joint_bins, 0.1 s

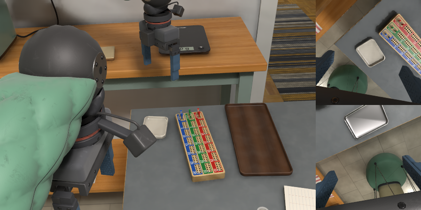R joints 74 21 -80 111 -103 99 -92, 634 95 246, 0 0 -100, 0 -100 0, 110. L joints 24 78 -31 108 79 -86 71, 634 604 173, 1 -3 -100, 74 -67 2, 110. Torso joints 775. Camera 799 -199 626, -18 80 -57, 98 18 -5

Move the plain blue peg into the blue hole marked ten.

128 128 128 128 128 128 128 255 137 128 117 127 128 127 137 255 128
